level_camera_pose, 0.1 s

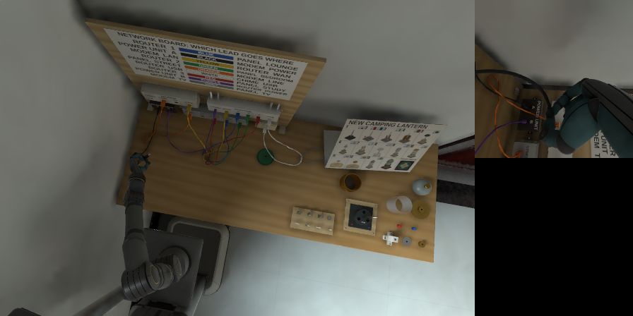R -373 1157 229, 39 69 60, -66 -24 71, 3, tips 15 27 91, 15 47 93, 5 38 53. Base. Camera 1356, 1 98 19, 100 -1 0
R407789307539569560434476571003t500500500i500500500m500500500 B500500500

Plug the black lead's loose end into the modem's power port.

R400787314524568569423471556000t502510495i502491494
